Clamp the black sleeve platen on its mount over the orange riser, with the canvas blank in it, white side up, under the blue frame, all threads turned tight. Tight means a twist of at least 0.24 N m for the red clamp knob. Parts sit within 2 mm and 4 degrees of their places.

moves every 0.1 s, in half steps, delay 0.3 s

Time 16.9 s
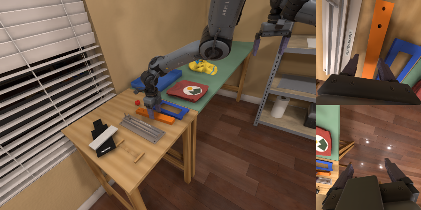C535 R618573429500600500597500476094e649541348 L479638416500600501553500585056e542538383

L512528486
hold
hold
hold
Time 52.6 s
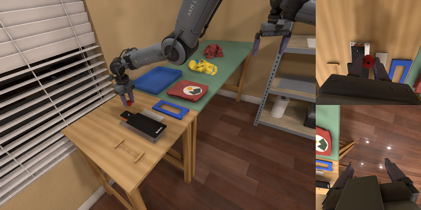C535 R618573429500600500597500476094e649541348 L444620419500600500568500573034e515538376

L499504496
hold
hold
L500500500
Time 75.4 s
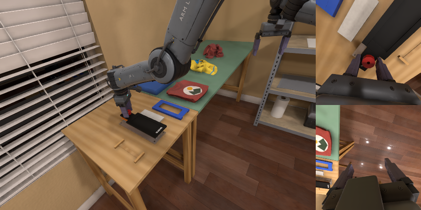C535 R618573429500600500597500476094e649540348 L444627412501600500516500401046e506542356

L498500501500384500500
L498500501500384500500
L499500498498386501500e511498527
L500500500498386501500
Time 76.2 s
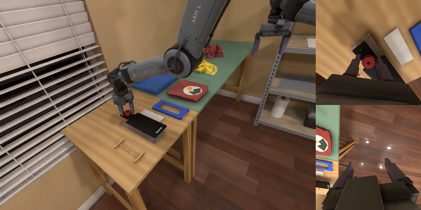C535 R618573429500600500597500476094e649541348 L443627412500600500596500527046e515541369

L500500500498464501500
L500500500
hold
hold
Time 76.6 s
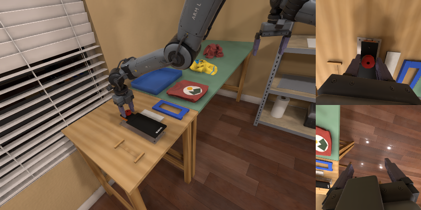C535 R618573429500600500597500476094e649541348 L443627412500600500562500578046e515539375

hold
L498500501500504500500
L498500501500524500500
L498500501500550500500
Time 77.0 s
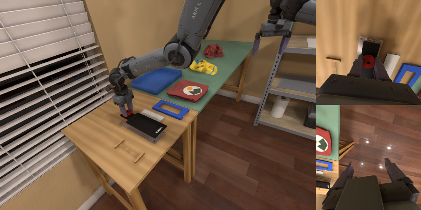C535 R618573429500600500597500476094e649541348 L443627412500600500561500579034e515539375

L498500501500580500500
L498500501500602500500
L498500501500610500500
L500500503500614500500
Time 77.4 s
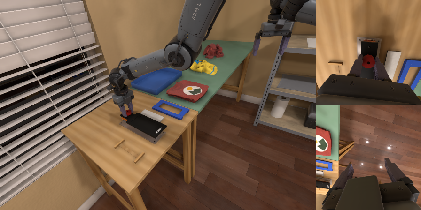C535 R618573429500600500597500476094e649541348 L443627412500600500580500560034e515540371

L500500503500614500500e487510460
L500500503498614501500
L500500503498614501500
L500500503500614500500
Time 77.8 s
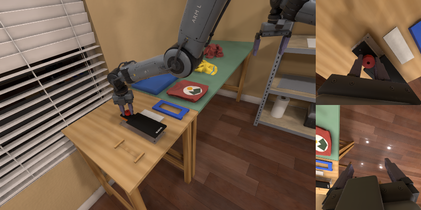C535 R618573429500600500597500476094e649541348 L443627412500600500595500470034e513543362

L500500503500612500500
L500500503500612500500
L500500503500612500500
L501500502500612500500
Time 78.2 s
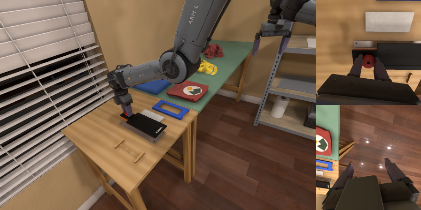C535 R618573429500600500597500476094e649541348 L443627412500600500539500408034e509543357

L501500502501612502500e454482485
L501500502501612502500
L501500502500612500500
L501500502500612500500
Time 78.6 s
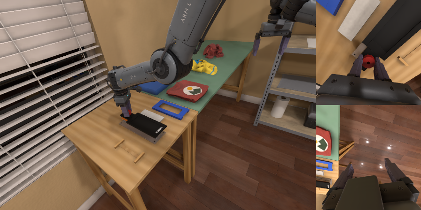C535 R618573429500600500597500476094e649541348 L443627412500600500465500406034e500540354

L501500502500612500500
L501500502500612500500
L501500502500610500500
L501500502500610500500
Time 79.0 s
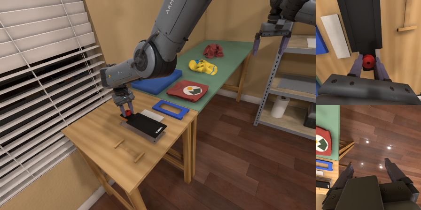C535 R618573429500600500597500476094e649541348 L443627412500600500406500466034e490534353

L501500502500612500500
L501500502500612500500
L501500502500612500500
L501500502500612500500e479480506
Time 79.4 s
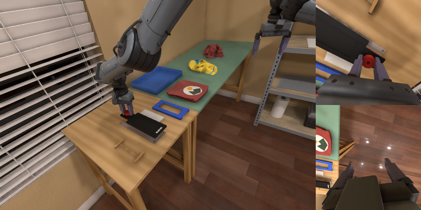C535 R618573429500600500597500476094e649541348 L443627412500600500413500549034e481527354

L501500502500612500500
L501500502500612500500
L501500502500612500500
L501500502500608500500
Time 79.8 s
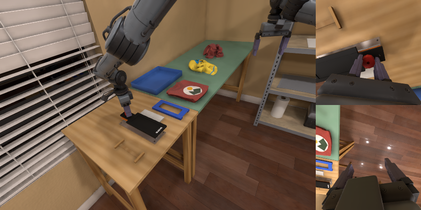C535 R618573429500600500597500476094e649541348 L443627412500600499491501600034e476522356

L501500502500588500500
L501500502500562500500
L501500502500534500500
L501500502500514500500
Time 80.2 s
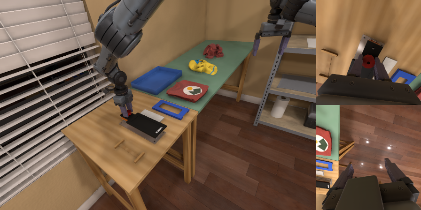C535 R618573429500600500597500476094e649541348 L443627412500600500558500581034e472517358

hold
hold
L501500502500504500512
hold
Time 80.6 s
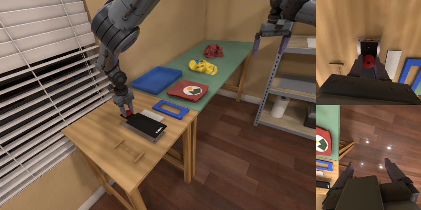C535 R618573429500600500597500476094e649541348 L443627412500600500573501568034e471516358

hold
hold
hold
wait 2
L499500498
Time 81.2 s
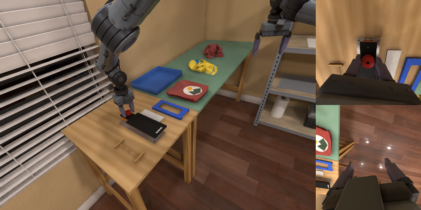C535 R618573429500600500597500476094e649541348 L444627413500600500574500567046e471516358

hold
hold
hold
L500484500500500500526
L501470502500496500500e490492480
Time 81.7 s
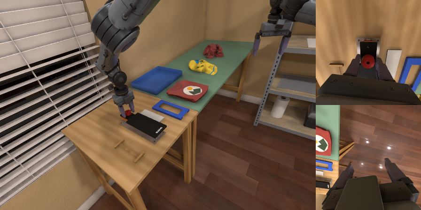C535 R618573429500600500597500476094e649541348 L443627412500600500575500567046e471516358

L504468502500482500500
L512476503500464500500
L519486506500438500500
L526496508500416500500
